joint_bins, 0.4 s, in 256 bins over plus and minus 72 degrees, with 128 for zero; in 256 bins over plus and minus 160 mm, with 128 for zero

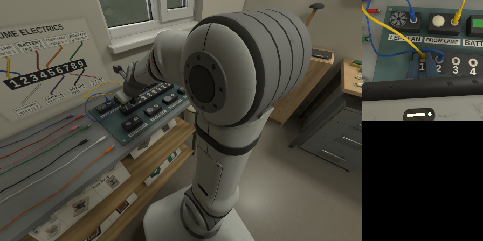R joints -11 0 119 34 28 -49, 549 150 866, 53 36 -77, 57 -82 0, 11. Torso joints 212. Base. Camera -4 116 1245, 64 -29 -71, -42 -91 0

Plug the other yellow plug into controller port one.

128 129 128 128 127 128 0 128 128 128 128
